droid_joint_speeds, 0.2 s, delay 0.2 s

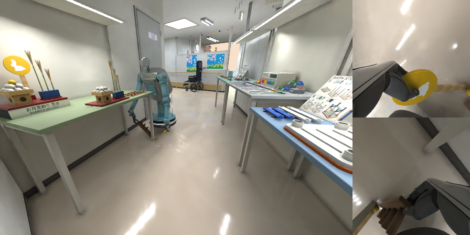R joints 39 10 -35 40 51 -56 69, 401 -117 229, -37 80 -48, 12 -47 -87, 7, tips 15 32 125, 22 53 125, 5 55 125. L joints 27 16 15 30 23 -65 65, 248 341 193, -20 -78 -60, 42 -62 67, 4, tips 15 -35 124, 21 -54 126, 5 -54 125. Torso joints 21. Base. Camera 1389 1541 1036, -70 -62 -37, -66 75 -1

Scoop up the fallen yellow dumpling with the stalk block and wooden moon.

[0.03, -0.04, 0.00, -0.11, 0.01, 0.04, -0.05, 1.00, 0.000, 0.000, 0.000, 0.000, 0.000, 0.000, 0.000, 0.000, 0.000, 0.04, -0.01, -0.02, -0.05, -0.02, -0.01, 0.03, 1.00, 0.000, 0.000, 0.000, 0.000, 0.000, 0.000, 0.000, 0.000, 0.000, 0.000, 0.000, 0.000, 0.00]
